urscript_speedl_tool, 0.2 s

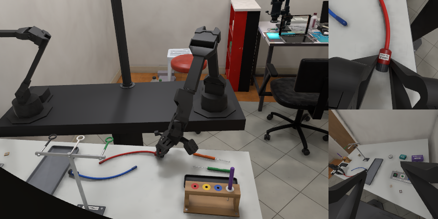R -808 379 939, 39 42 -82, -92 10 -39, 66. L -49 733 803, -43 90 5, 46 17 87, 21. Camera 748, -2 54 84, 100 5 0

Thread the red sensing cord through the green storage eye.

speedl(in_tool([0.000, 0.000, 0.000, 0.00, 0.00, 0.00]), a=5) # right
rq_move(0) # right
speedl(in_tool([0.029, -0.012, -0.073, -0.03, -0.03, 0.08]), a=5) # left
rq_move(191) # left
